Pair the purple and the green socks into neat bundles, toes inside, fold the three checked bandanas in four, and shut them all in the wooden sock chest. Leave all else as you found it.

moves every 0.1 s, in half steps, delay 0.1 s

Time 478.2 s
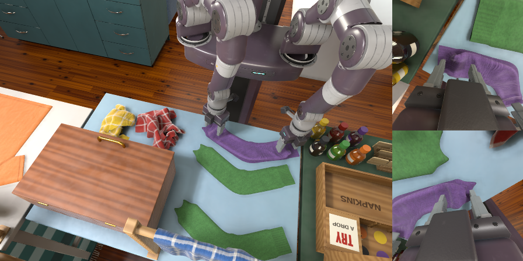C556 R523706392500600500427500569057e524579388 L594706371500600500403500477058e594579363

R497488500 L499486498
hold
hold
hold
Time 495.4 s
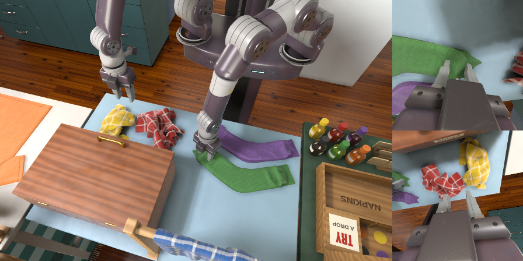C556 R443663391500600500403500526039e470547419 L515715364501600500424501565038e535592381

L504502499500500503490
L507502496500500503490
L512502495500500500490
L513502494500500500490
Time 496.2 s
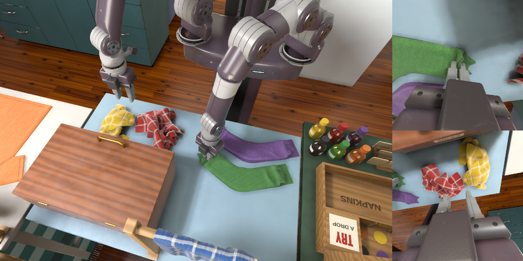C556 R443663391500600500403500526039e470547419 L518714362500600500424500565006e537592379

hold
hold
hold
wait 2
L506494500
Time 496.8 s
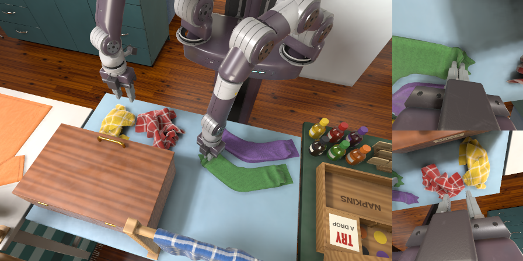C556 R443663391500600500403500526039e470547419 L518714362500600500424500565006e537592378

L507486499
L509472495500498500500
R504496502 L512460492
L518452490500494500500
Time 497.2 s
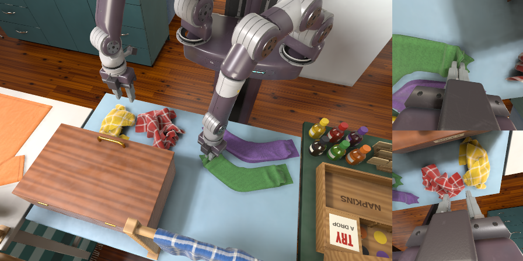C556 R443663391500600500403500526039e470547419 L520709360500600500423500564006e539587378

L524454485500492500500
L528460478500490500500
L533466474500488500500
L536474474500488500500
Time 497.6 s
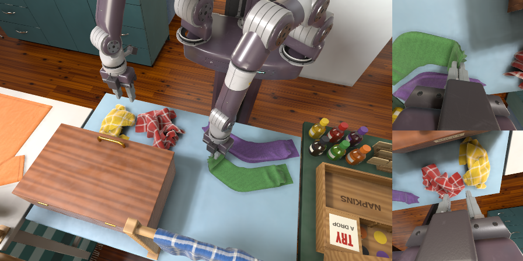C556 R443662391500600500403500526039e470547419 L524702357499600500420500559006e543581377

L536482474499488498500
L527488479499490498500
L519494489500494500500
L512498495
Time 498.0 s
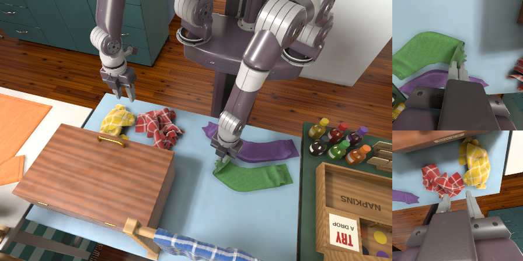C556 R443662391500600500403500526039e470547419 L531698352500600500415500553006e549577374

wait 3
L501498502
hold
hold
L509500498500496500500
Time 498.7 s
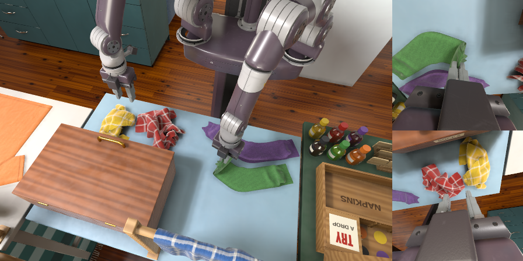C556 R443663391500600500403500526039e470547419 L531698351500600500415500553006e550577374

L519502494500494500500
L531508489500490500500
L539514487500488500500
L542522485500486500500
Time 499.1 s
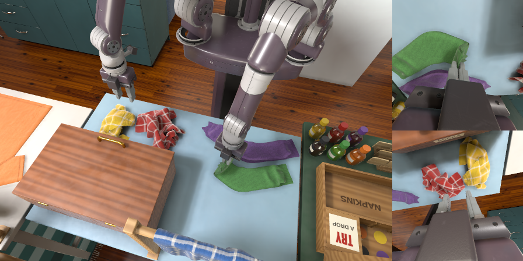C556 R443663391500600500403500526039e470547419 L534699350500600500413500549006e551577372

L542530485500486500500
L535536488500488500500
L526538490500492500500
L518530493
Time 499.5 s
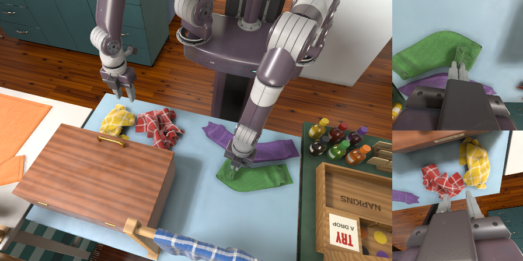C556 R443662391500600500403500526039e470547419 L543707347500600500408500540006e556584366

L511520498499498498500
hold
L501500502498498501500
L501498502
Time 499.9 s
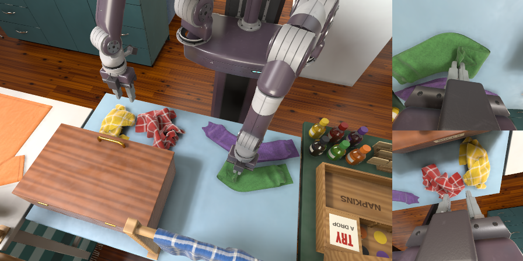C556 R443662391500600500403500526039e470547419 L545710346500600500408500539006e556586365

hold
L503498500500500500540
L511498498500500500540
L520498493500500500540
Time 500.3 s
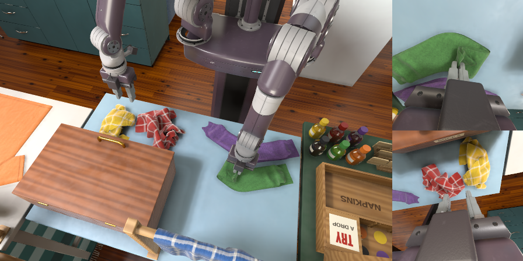C556 R443663391500600500403500526039e470547419 L545710346500600500408500538026e557586365

L526500490500500500514
L525500492
L516498497
L507498499
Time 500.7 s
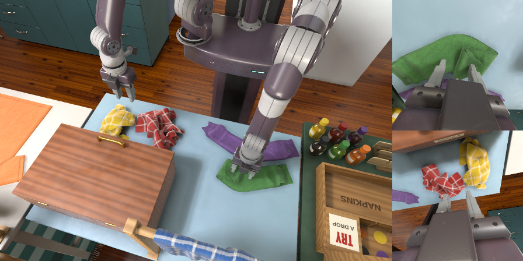C556 R443662391500600500403500526039e470547419 L549711344500600500408500538055e559586364

hold
hold
hold
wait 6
L507500499
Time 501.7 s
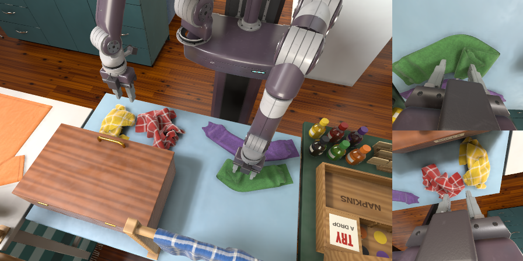C556 R443662391500600500403500526039e470547419 L550711344500600500408500538055e560586363

L513502497
L522502492
L531502487
L538502486500498500500
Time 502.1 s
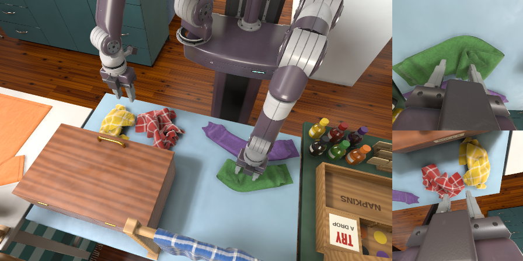C556 R443663391500600500403500526039e470547419 L553711343500600500408500538055e562587362

L539502487500496500500
L538500486499496498500
L535500485499496498500
L526500490
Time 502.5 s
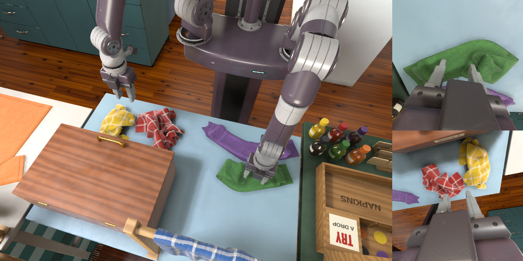C556 R443662391500600500403500526039e470547419 L560712339500600500407500536055e567587360

L519498494
L510498499
hold
hold
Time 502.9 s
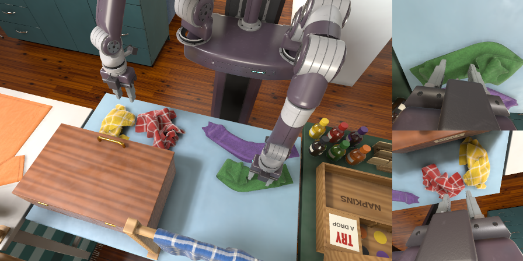C556 R443662391500600500403500526039e470547419 L564712338500600500406500535055e570587359

hold
hold
L500488500
L497476503500502500500
L485474507500504500500
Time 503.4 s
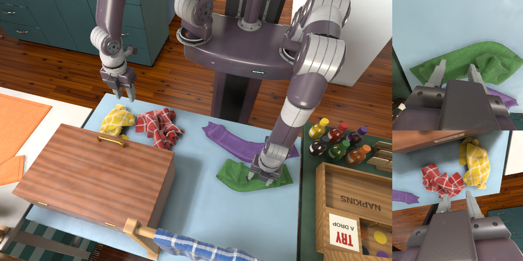C556 R443662391500600500403500526039e470547419 L563710338500600500406500535055e570585359

L471480515500506500500
L450488522500506500500
L436496530501506502500
L440502528
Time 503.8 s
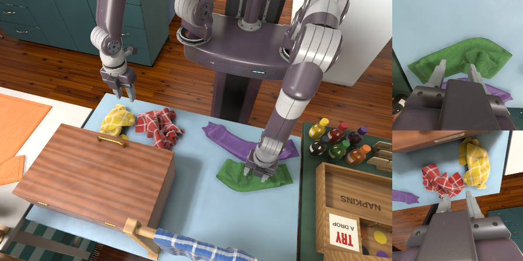C556 R443662391500600500403500526039e470547419 L557707341501600500408501539055e566583362

L456508522498504501500
L475518514
L491522508
L503514500501500502500
